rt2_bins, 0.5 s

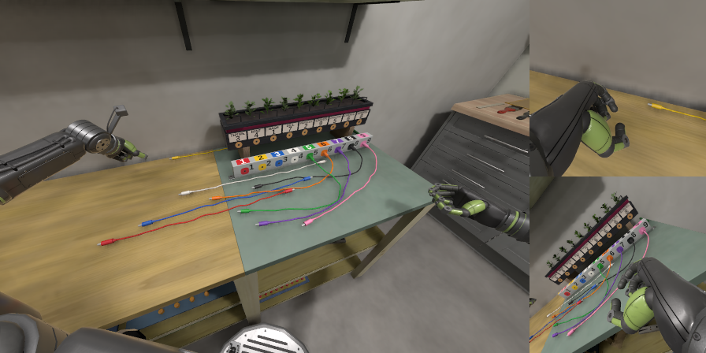R 516 -383 117, -3 98 -21, 100 2 -1, 8, tips 17 30 106, 18 64 107, 6 44 74, -10 40 66, -22 39 60. L 544 570 114, 46 -24 -85, -38 -92 5, 11, tips 18 -28 107, 18 -65 108, 6 -44 74, -10 -40 66, -21 -39 60. Base. Camera 103 17 504, 72 15 -68, 20 -98 0

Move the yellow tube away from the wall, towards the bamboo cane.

0 128 128 128 128 128 128 232 128 128 128 128 128 128 128 128 128 128 128 128 128 128 128 182 143 70 128 129 129 227 128 128 128 128 128 128 128 128 128 128 128 128 128 128 128 128 128 128
